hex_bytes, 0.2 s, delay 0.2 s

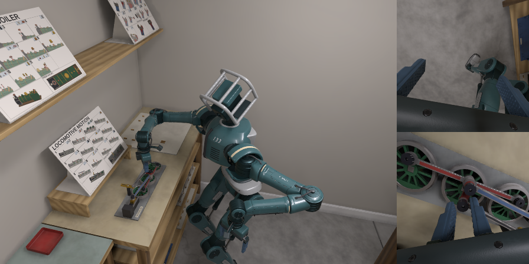R -265 1009 1196, 0 100 0, 37 0 -93, 23. L 178 1074 788, 0 100 0, -72 0 69, 110. Base. Camera 1107, 1 54 84, 100 -2 0

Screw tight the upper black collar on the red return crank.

8008008008058022F5CAC800800800800800800000800800800
